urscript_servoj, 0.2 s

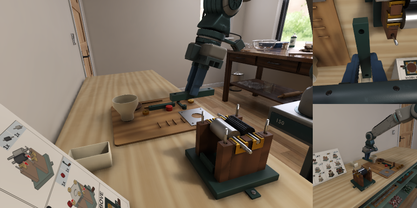R joints 30 19 34 101 -17 44 12, 605 -26 192, 33 -1 -94, 2 100 -1, 19. Torso joints 491. Base. Camera 824 374 342, -25 -89 -39, -95 30 -6
servoj([0.5259, 0.3375, 0.5928, 1.7677, -0.2922, 0.7702, 0.2056])
rq_move(210)
set_torso([0.491])
set_base([0.000, 0.000, 0.0000])

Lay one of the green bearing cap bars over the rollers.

servoj([0.5209, 0.1979, 0.6293, 1.8932, -0.2177, 0.7687, 0.2369])
rq_move(232)
set_base([0.000, 0.000, -0.0001])
